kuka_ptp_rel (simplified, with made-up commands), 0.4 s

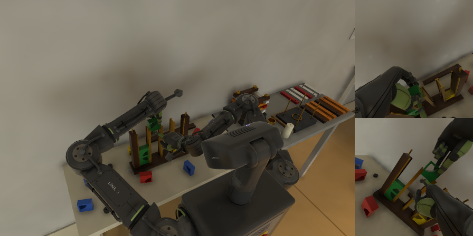R joints 101 21 -98 128 44 -90 102, 430 5 922, 26 4 -96, 95 14 26, 0, tips 28 84 87, 27 143 96, 6 40 64, -10 38 59, -21 38 54. L joints 110 26 -87 99 77 -78 80, 518 12 1042, 0 -22 -98, -100 -1 0, 18, tips 15 -30 124, 24 -63 125, 6 -63 125, -10 -42 56, -22 -42 51. Torso joints 318. Base. Camera -190 346 1736, 64 -40 -66, -49 -87 5

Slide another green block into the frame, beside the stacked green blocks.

R: SET_index({index_x 0.1, index_y -1.6, index_z 2.3})
L: PTP_REL {A1 -1.31, A2 0.34, A3 -0.61, A4 1.26, A5 -1.58, A6 0.74, A7 1.11}
L: GRIP(3.3)
